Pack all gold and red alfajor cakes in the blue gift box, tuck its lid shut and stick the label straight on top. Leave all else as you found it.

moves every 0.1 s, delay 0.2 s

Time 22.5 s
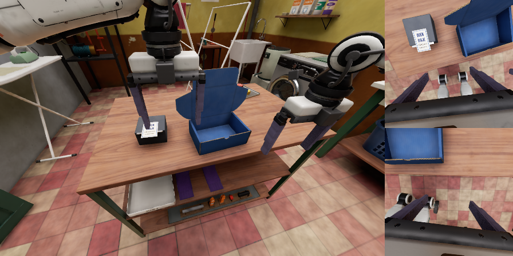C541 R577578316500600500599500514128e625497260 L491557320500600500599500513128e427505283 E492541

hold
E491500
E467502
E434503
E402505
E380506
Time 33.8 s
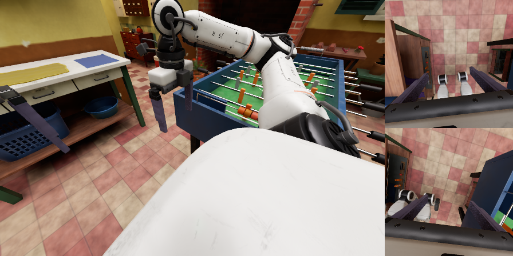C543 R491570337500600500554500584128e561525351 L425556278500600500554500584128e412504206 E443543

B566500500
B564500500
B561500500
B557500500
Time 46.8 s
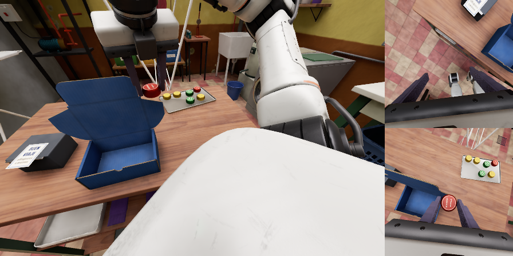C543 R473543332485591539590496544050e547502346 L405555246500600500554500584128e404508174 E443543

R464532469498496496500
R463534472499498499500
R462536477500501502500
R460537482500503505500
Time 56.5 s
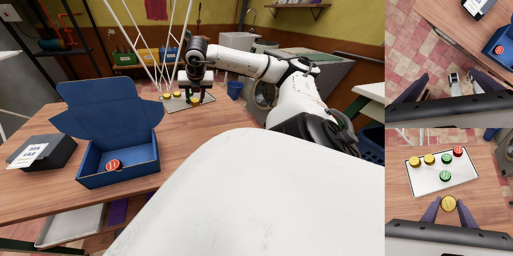C543 R506582384501589546600499500050e579536345 L405556246500600500554500584128e404508174 E443543

R488486449499495497500e478479508
R487484449498494496500e474473509
R486484451498494496500e466468507
R483487451498494496500e460465505
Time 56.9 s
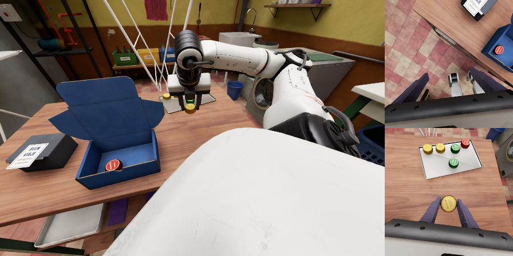C543 R501576361500589546600496506050e573531348 L405556246500600500554500584128e404509174 E443543

R475491453499495498500e453463503
R468496457499497499500e447465500
R461503462498499501500e444471496
R457508466498500502500e444478493
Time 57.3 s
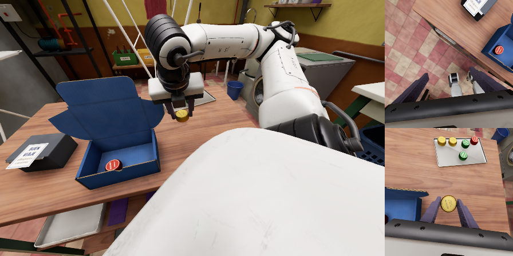C543 R493570340501589546599492515050e555515350 L405556246500600500554500584128e403508174 E443543

R455511469498501503500e445485491
R454513472498501504500e448490488
R456512474498501504500e454494486
R461511477498501504500e461498486
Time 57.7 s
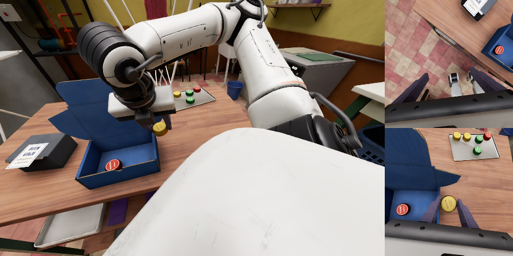C543 R475572326499589545599494515050e530505347 L405555246500600500554500584128e404508174 E443543

R471508484
R483505490499500502500
R492502495499500502500
R497501498
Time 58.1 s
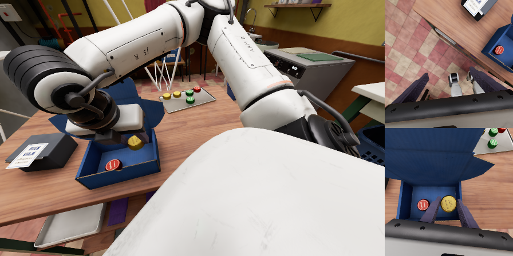C543 R459576316496590544599498514050e513503341 L405555246500600500554500584128e404508174 E443543

hold
hold
R500505500
R500511500
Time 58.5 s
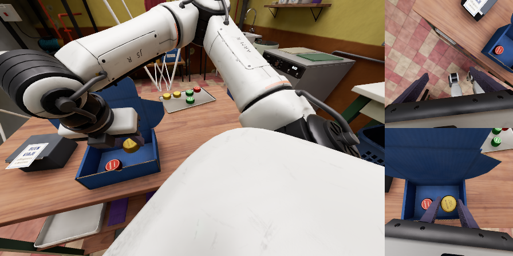C543 R457577315494590543599500514050e511503340 L405555246500600500554500584128e404508174 E443543

R500520500
R500528500
R500531500
R500529499
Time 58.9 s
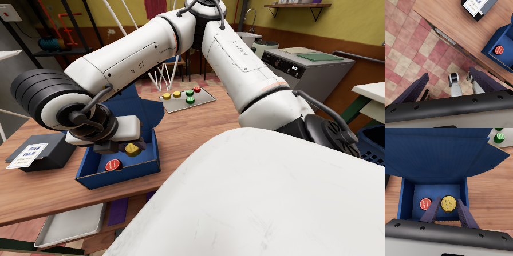C543 R457584315494590543599500514050e510506341 L405555246500600500554500584128e404508174 E443543

R500523499
R500518500
R500513500
R500509500500500500516
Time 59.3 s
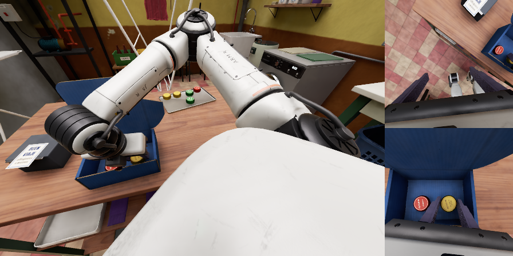C543 R457595315494590543599500514050e506512342 L405555246500600500554500584128e404508174 E443543

R500505500
hold
hold
hold
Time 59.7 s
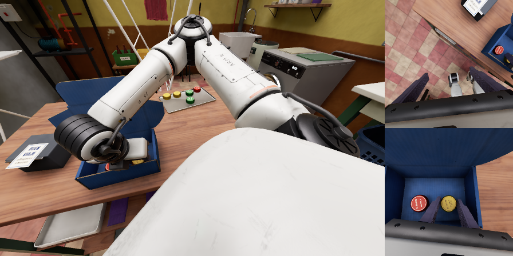C543 R457599315494590543599500513050e505514342 L405555246500600500554500584128e404508174 E443543

hold
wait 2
R500494500
R500485500e504489498
R501474500
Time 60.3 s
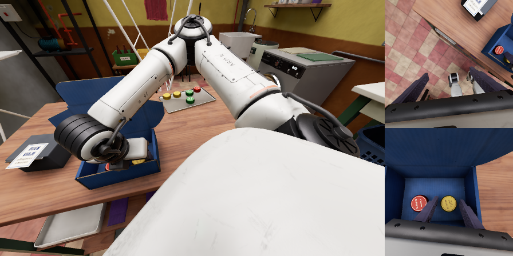C543 R457599315494590543599500514066e505514342 L405555246500600500554500584128e404508174 E443543

R501465500
R506458503
R513454507501501500500
R524456512
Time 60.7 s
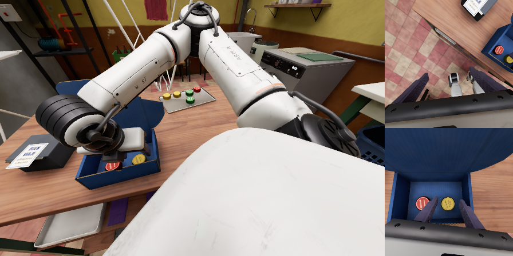C543 R457588315494590543599500514066e508508341 L405555246500600500554500584128e404508174 E443543

R533462516502501499500
R538466519502501498500e545485504
R539467520502501498500e550483500
R539469522503501499500e553488497
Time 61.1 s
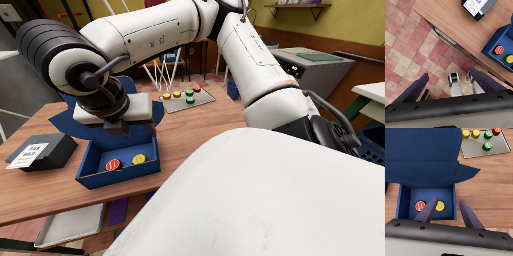C543 R467569320494589544599500513066e523502344 L405555246500600500554500584128e404508174 E443543

R539471525e552500499
R536475531502501499500e548515504
R533482539e543526506
R527490546
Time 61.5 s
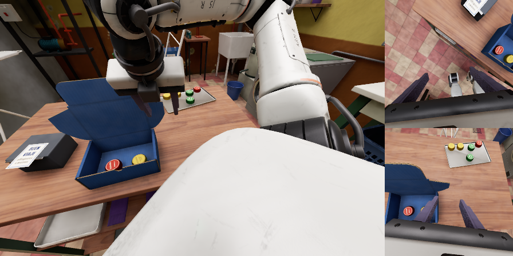C543 R484555330495588547599499512066e547498344 L405556246500600500554500584128e404508174 E443543

R520496550501500499500
R516501553501499500500
R514505554
R512509555502499500500
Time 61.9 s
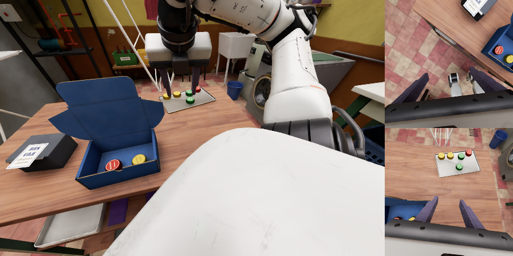C543 R496549348495588547599499512066e564512347 L405556246500600500554500584128e403508174 E443543

R510511554
R509514554
R508518553502501500500
R507521552502502500500
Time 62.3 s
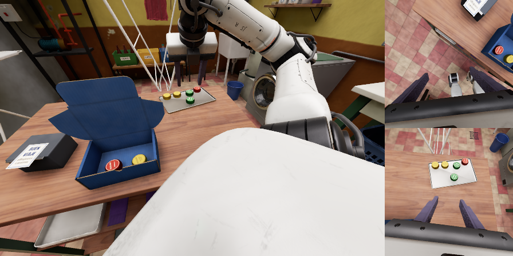C543 R501552372494588548599500514066e573526347 L405556246500600500554500584128e404508174 E443543

R506523552502502500500
R506523552
R507524552502501500500
R507524552503502500500
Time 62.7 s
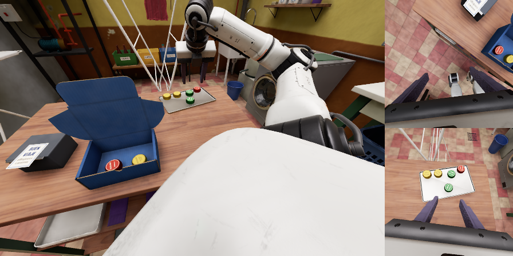C543 R505561394494587548599500512066e576531346 L405556246500600500554500584128e404508174 E443543

R506523551
R505523551502501500500
R506524551502502500500e485489505
R506524552
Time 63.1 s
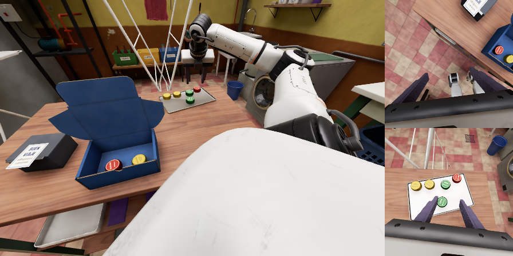C543 R507571417495587550599500510066e574531347 L405556246500600500554500584128e404508174 E443543

R506521552502501500500
R506522547502501500500
R505519542503501500500
R504513531
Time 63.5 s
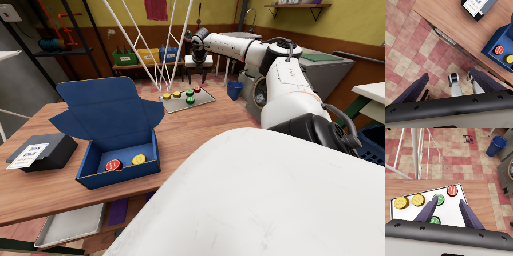C543 R510581439496586550600500508066e564527350 L405556247500600500554500584128e404508174 E443543

R502508519
R501504510
R501502504501501500500
hold
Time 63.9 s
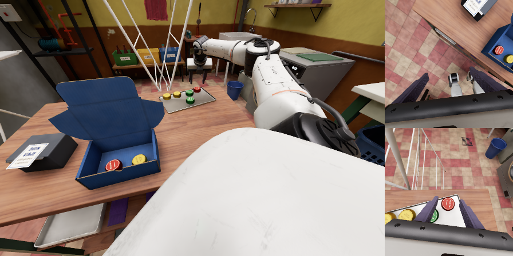C543 R511587452496586552600500507066e553527353 L405556246500600500554500584128e404508174 E443543

hold
hold
R500500500
R500504499499500500497
R500511498497500499500
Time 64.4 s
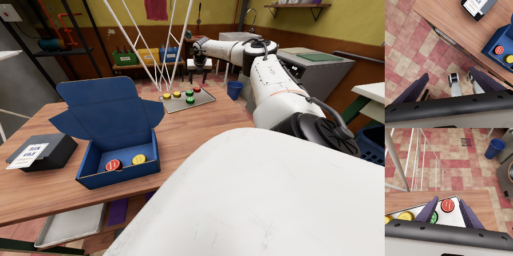C543 R511588453496585552600500506066e552527353 L405556246500600500554500584128e404508174 E443543

R500517499496500499500
R500519499497500500497
R500518499
R500516499499500500497
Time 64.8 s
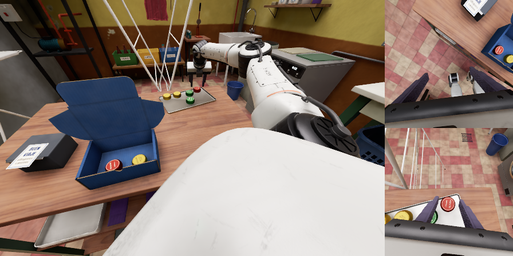C543 R512593453497587549600500506060e550528354 L405556246500600500554500584128e404508174 E443543

R500511500
R500504500500500500497
hold
R501500500500500500497
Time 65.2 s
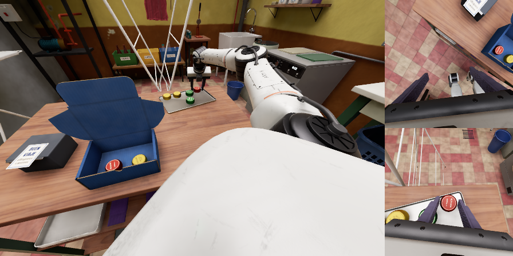C543 R511599452497588548600500506054e548531354 L405556246500600500554500584128e404508174 E443543

R500500500
hold
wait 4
R500494500
R499486499
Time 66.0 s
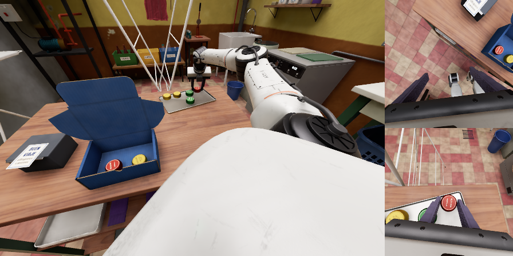C543 R512599452497588548600500506051e549531354 L405556246500600500554500584128e404508174 E443543

R498477491
R497471481
R496476467500499500500
R493484456
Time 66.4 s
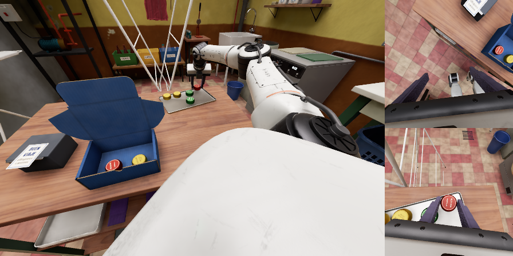C543 R511593451497588548600500506051e551528354 L405556246500600500554500584128e404508174 E443543

R492489451500499501500
R492489448500498501500
R492489447
R492489448499499500500
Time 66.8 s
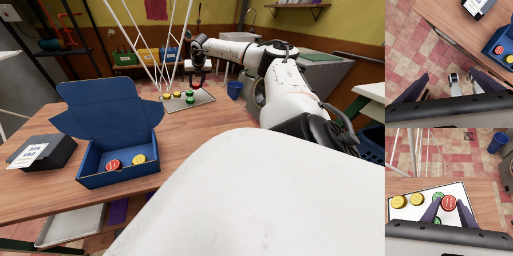C543 R508585433496587548600501508051e567529350 L405556246500600500554500584128e404508174 E443543

R492490448499499500500
R492490447499499500500
R492490447499499500500
R492490447499498500500
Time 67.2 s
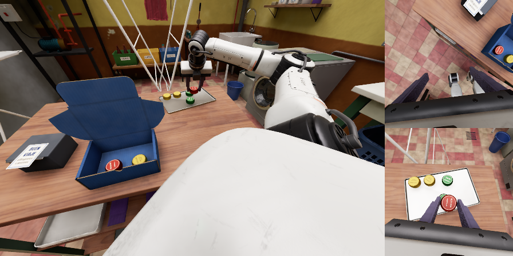C543 R505579410494587549600501510051e576534346 L405556246500600500554500584128e404508174 E443543

R492490447
R491490448498499500500
R491490448498498500500
R491489447
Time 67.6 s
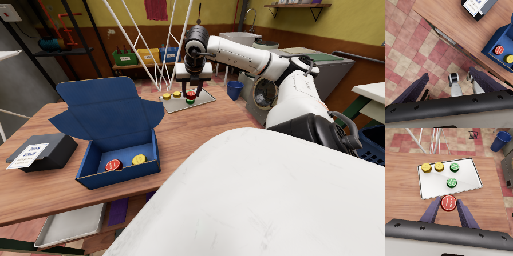C543 R502574386493587549599502512051e579536345 L405556246500600500554500584128e403508174 E443543

R491489447498497499500
R490488447498495499500e483479506
R489487447497492499500e481473504
R488486447496489498500
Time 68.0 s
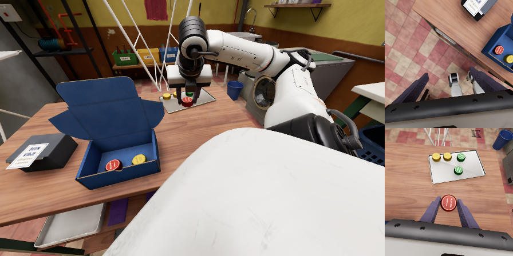C543 R498569363491587549599502515051e574531347 L405556246500600500554500584128e404508174 E443543

R484487448495487497500
R479488451495485497500
R469495458496487497500
R458503466497491498500e452466498
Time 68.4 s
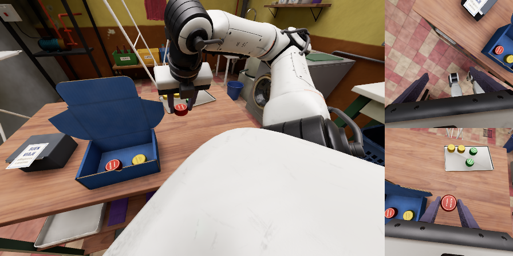C543 R493563341486589544596500529051e565518349 L405556246500600500554500584128e403508174 E443543

R451509476498495500500
R449513484500498501500
R449517488501499501500
R448518490
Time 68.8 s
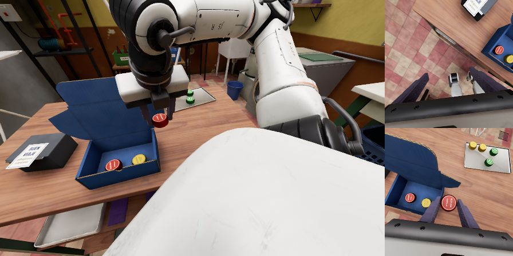C543 R476563326483590540591499542051e545505348 L405556247500600500554500584128e404508174 E443543

R447517491501500502500e451496488
R448517491e452498485
R452516491501500502500
R456515493501500502500
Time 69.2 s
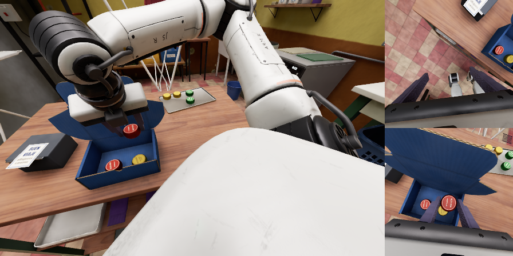C543 R454570322482589542591499542051e522501343 L405556246500600500554500584128e404508174 E443543

R468512495
R480507496
R490503498500500501500
hold
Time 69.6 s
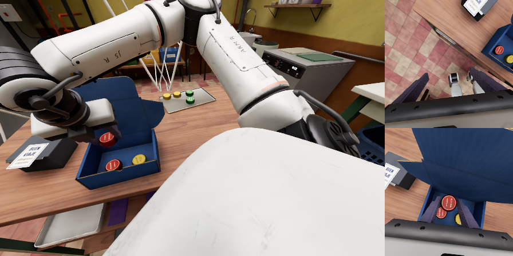C543 R436576319481588543591499542051e505503337 L405556246500600500554500584128e404508174 E443543

R499501499500499501500
hold
hold
R499505501
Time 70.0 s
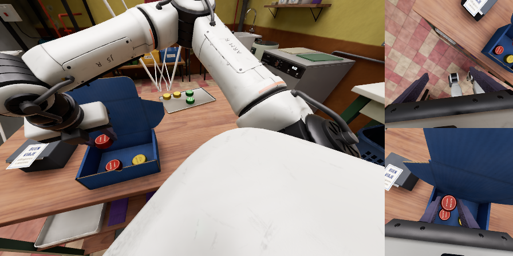C543 R433577318480588544591500542051e503503336 L405556246500600500554500584128e404508174 E443543

R499511503
R499520505
R498527507
R498530507
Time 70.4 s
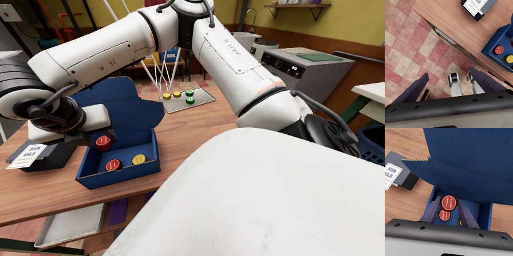C543 R433579319479588543591500542051e503504337 L405556246500600500554500584128e404508174 E443543

R498529505
R499524503
R500519501
R501514500
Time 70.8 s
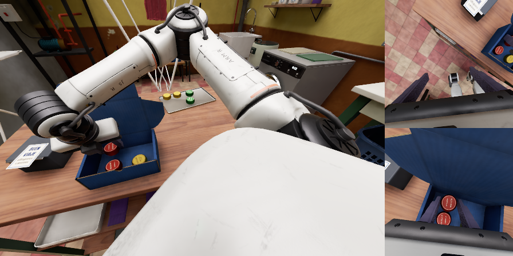C543 R432592322480588543591500542051e501511338 L405556246500600500554500584128e404508174 E443543

R500509499500500500515e497501498
R500505499
R500501500
hold
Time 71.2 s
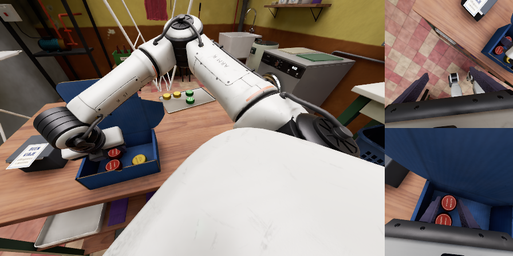C543 R432599322480588543591500542051e499514338 L405556246500600500554500584128e404508174 E443543

hold
hold
R500493500
R500486500
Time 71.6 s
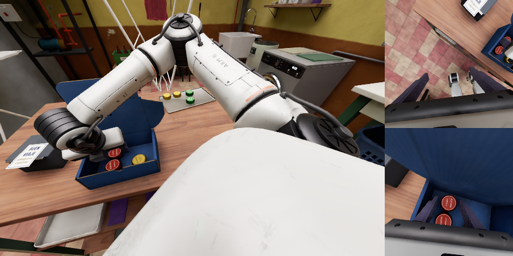C543 R432599322480588543591500542066e499513338 L405555246500600500554500584128e404508174 E443543

R501476498
R503467495
R507458495500501500500
R514455497501502500500
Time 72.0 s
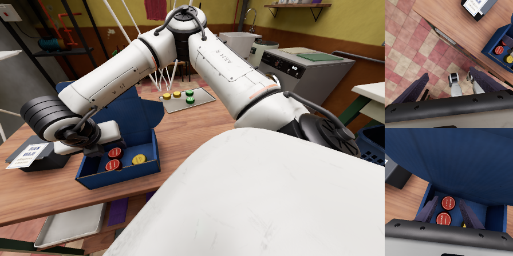C543 R432591321479588543591500542066e501510338 L405556246500600500554500584128e404508174 E443543

R525458503502504501500
R535463509502506501500
R540467513502507501500e537484507
R542470515502507501500e539487507
